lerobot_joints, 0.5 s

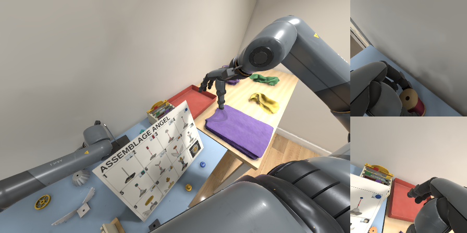R joints -19 83 48 128 -94 85 -152, 400 -308 330, 0 0 -100, 100 0 0, 96, tips 17 -13 122, 29 106 123, 6 107 125, -18 107 121. L joints 53 57 -78 112 46 -103 166, 533 244 34, 20 -2 -98, 4 -100 3, 15, tips 16 -24 123, 25 -67 124, 6 -44 69, -13 -40 61. Torso joints 649. Base. Head -24 47. Camera 123 -32 604, 63 -28 -73, -40 -91 0
{"right_j1.pos": -18.8, "right_j2.pos": 82.7, "right_j3.pos": 48.3, "right_j4.pos": 127.7, "right_j5.pos": -94.0, "right_j6.pos": 85.1, "right_j7.pos": -151.9, "right_grip.pos": 100, "right_thumb_x.pos": 16.8, "right_thumb_y.pos": -12.7, "right_thumb_z.pos": 121.9, "right_index_x.pos": 29.1, "right_index_y.pos": 105.9, "right_index_z.pos": 123.5, "right_middle_x.pos": 5.6, "right_middle_y.pos": 107.0, "right_middle_z.pos": 124.6, "right_ring_x.pos": -18.0, "right_ring_y.pos": 106.8, "right_ring_z.pos": 121.1, "left_j1.pos": 53.5, "left_j2.pos": 57.2, "left_j3.pos": -78.3, "left_j4.pos": 112.2, "left_j5.pos": 45.6, "left_j6.pos": -103.5, "left_j7.pos": 166.0, "left_grip.pos": 16, "left_thumb_x.pos": 16.0, "left_thumb_y.pos": -23.6, "left_thumb_z.pos": 123.2, "left_index_x.pos": 25.3, "left_index_y.pos": -66.7, "left_index_z.pos": 124.4, "left_middle_x.pos": 5.6, "left_middle_y.pos": -44.2, "left_middle_z.pos": 69.4, "left_ring_x.pos": -13.2, "left_ring_y.pos": -40.0, "left_ring_z.pos": 61.0, "t1.pos": 649.2, "forward.pos": 0.0, "left.pos": 0.0, "turn_left.pos": 0.0, "pan.pos": -23.8, "tilt.pos": 46.6}

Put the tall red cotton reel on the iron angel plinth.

{"right_j1.pos": -18.8, "right_j2.pos": 82.7, "right_j3.pos": 48.3, "right_j4.pos": 127.7, "right_j5.pos": -94.0, "right_j6.pos": 85.1, "right_j7.pos": -151.9, "right_grip.pos": 100, "right_thumb_x.pos": 16.8, "right_thumb_y.pos": -12.7, "right_thumb_z.pos": 121.9, "right_index_x.pos": 29.1, "right_index_y.pos": 105.9, "right_index_z.pos": 123.5, "right_middle_x.pos": 5.6, "right_middle_y.pos": 107.0, "right_middle_z.pos": 124.6, "right_ring_x.pos": -18.0, "right_ring_y.pos": 106.8, "right_ring_z.pos": 121.1, "left_j1.pos": 54.5, "left_j2.pos": 59.3, "left_j3.pos": -75.9, "left_j4.pos": 115.7, "left_j5.pos": 47.6, "left_j6.pos": -106.1, "left_j7.pos": 165.1, "left_grip.pos": 0, "left_thumb_x.pos": 17.9, "left_thumb_y.pos": -33.5, "left_thumb_z.pos": 121.4, "left_index_x.pos": 24.4, "left_index_y.pos": -57.4, "left_index_z.pos": 121.7, "left_middle_x.pos": 5.6, "left_middle_y.pos": -44.2, "left_middle_z.pos": 64.1, "left_ring_x.pos": -13.3, "left_ring_y.pos": -41.3, "left_ring_z.pos": 57.0, "t1.pos": 649.3, "forward.pos": 0.2, "left.pos": 0.0, "turn_left.pos": 0.0, "pan.pos": -23.8, "tilt.pos": 46.6}
